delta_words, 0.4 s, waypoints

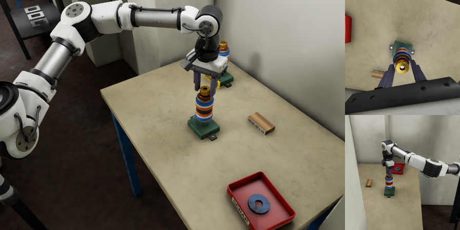R 80 537 673, 0 100 1, -84 -1 54, 43. Base. Camera 716, -3 69 72, 100 4 0

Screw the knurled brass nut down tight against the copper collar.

R near 1 ccw 57 tipright 1 B500500500
